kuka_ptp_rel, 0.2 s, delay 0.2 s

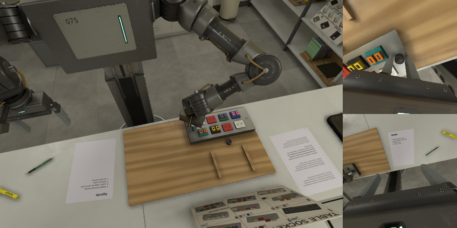R joints 123 33 -102 140 -72 22 -162, 367 -202 428, 0 0 -100, 0 -100 0, 110. L joints 64 45 -118 124 -58 -40 -56, 283 288 63, 0 0 -100, -61 -79 0, 31. Torso joints 849. Base. Camera 745 130 935, -54 7 -84, 20 98 -4

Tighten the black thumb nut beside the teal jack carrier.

L: PTP_REL {A1 0.04, A2 -0.02, A3 -0.09, A4 0.10, A5 -0.06, A6 -0.16, A7 -0.58}
L: GRIP(17.7)
